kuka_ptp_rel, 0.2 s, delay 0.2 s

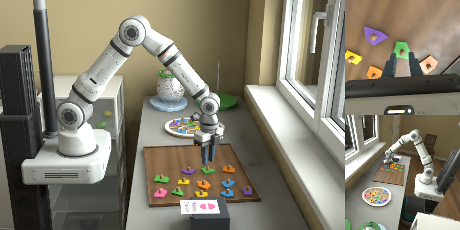R joints 11 32 107 0 41 39, 568 -96 59, 0 0 -100, 76 65 0, 25. Torso joints 409. Camera 407 -1610 809, 2 94 -35, 100 -2 0

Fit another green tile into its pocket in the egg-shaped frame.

PTP_REL {A1 -0.06, A2 0.18, A3 0.07, A4 -0.02, A5 -0.26, A6 0.07}
